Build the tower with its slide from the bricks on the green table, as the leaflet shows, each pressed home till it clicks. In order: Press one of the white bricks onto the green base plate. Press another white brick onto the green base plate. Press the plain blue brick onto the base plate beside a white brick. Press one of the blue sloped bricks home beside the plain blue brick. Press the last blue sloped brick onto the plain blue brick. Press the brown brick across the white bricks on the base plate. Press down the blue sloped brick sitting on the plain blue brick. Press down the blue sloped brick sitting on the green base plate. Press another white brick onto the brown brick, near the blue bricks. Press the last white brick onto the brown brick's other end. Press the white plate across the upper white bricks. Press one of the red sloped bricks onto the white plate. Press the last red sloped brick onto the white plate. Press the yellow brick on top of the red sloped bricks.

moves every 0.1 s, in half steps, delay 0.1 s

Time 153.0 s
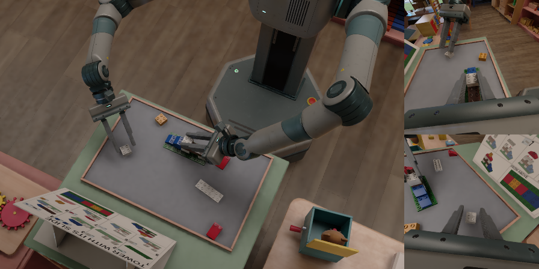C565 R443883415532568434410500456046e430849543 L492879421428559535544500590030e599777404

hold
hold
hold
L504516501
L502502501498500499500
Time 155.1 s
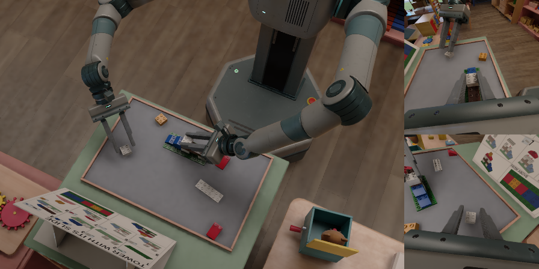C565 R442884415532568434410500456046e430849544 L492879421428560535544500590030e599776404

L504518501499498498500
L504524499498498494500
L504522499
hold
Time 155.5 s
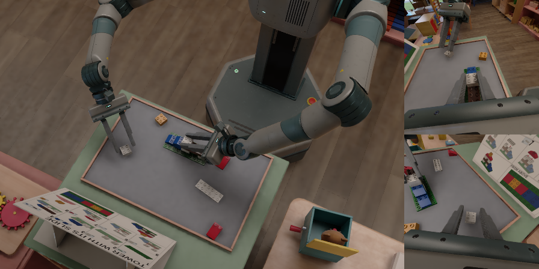C565 R443883415532568434410500456046e430849543 L492880421428560535544500590030e599777404

hold
hold
R500506500 L504516501499500496500
R500514500 L504510501499500498500
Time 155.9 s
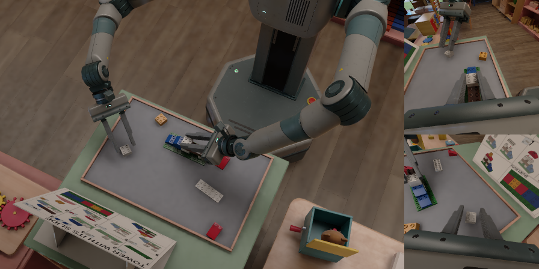C565 R443883415532568434410500456046e430849543 L492880421428560535544500590030e599777404

R500524500 L502504501500500500500
R502528499 L502500501
R502526499
R502522501 L503500503500500500516
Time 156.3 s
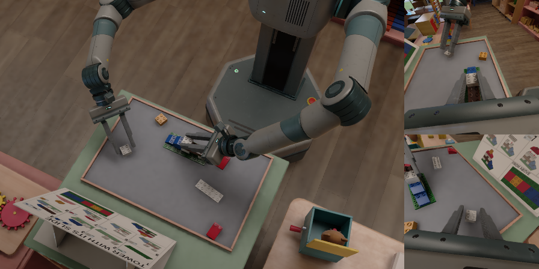C565 R442887415532568434410500456046e431851544 L492880421428560535544500590030e599777404

R502516501
R502512501
L502496501
hold
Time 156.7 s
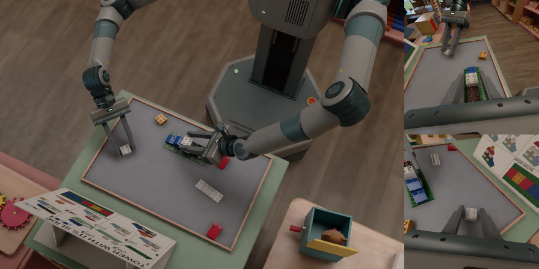C565 R442890415532568434410500456046e431852544 L492880421428560535544499590046e599777404

hold
R502498501501500502460
R502498501501500502460
R502496501500500500469
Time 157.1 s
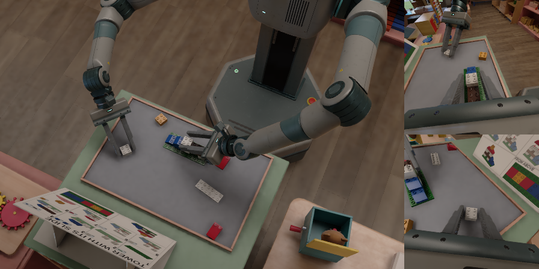C565 R442891415532568434410500456031e431852544 L492880421428560535544500590046e599777404

hold
hold
hold
R508490500500502500500 L502488501
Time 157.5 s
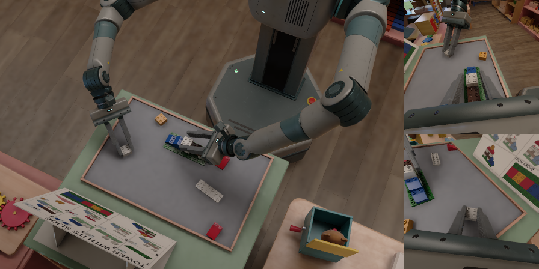C565 R442891415532568434410500456030e431852544 L492880421428560535544500590046e599777404

R518478499498506501500 L502476501
R541464497498514501500 L503456497
R563452497501524502500 L507444490498502501500
R588444496501532502500e504508493 L518446470498506501500e502456514
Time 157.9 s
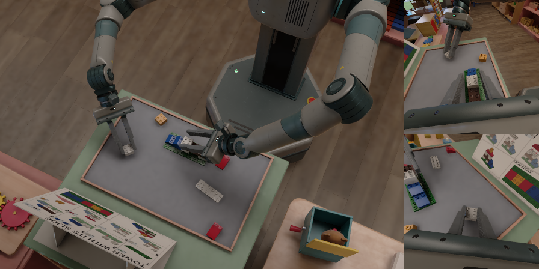C565 R446888415529568433408500460030e431852545 L492876421428560535544500590046e599774404

R607438495500540500500e512522478 L530460446499508498500e514476504
R619440493499544498500 L544484419499512498500e524510489
R624440490499548498500 L553508402499514496500e531540477
R624444490499550498500 L559530392497516497500e529564471
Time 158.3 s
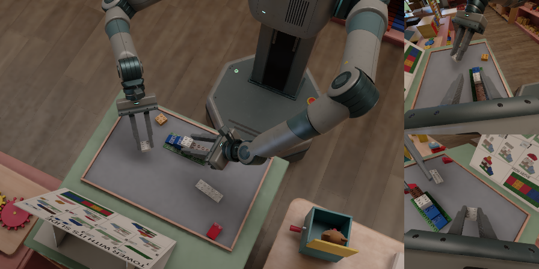C565 R462879414514569429402500481030e432854543 L497870412430561538548500588046e601768405

R624446490498550501500 L561542391497516497500e521578471
R623452492498552501500 L558548396497514497500e511586474
R625456494498552501500 L552548406497514497500e503586480
R625464494499552498500e604534338 L544544421497512497500e496580487
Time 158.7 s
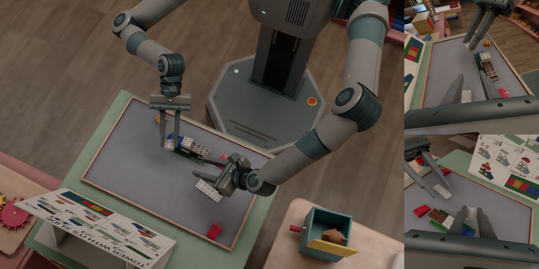C565 R482871412494568427400500508030e441862526 L505876395435562544556500583046e606779401

R624474496500550500500e593502338 L536538436497510497500
R612492497500544500500e578480359 L527528455
R595510498500538500500e558460382 L517518472
R566532500500526500500e526458424 L511508487
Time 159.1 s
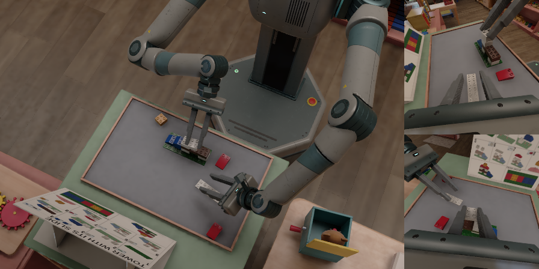C565 R503868411473568432407500537030e459864496 L511883384439564546560500580046e606790399

R540546501500516500500e501458458 L505502495
R518548503500508500500e486470487
R505538503e482480501
R501524502e487488504
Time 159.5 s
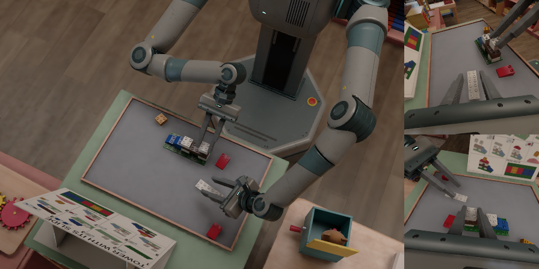C565 R508875411468568434410500544030e459859490 L512884383439564546560500580046e606791399

hold
hold
hold
hold
hold
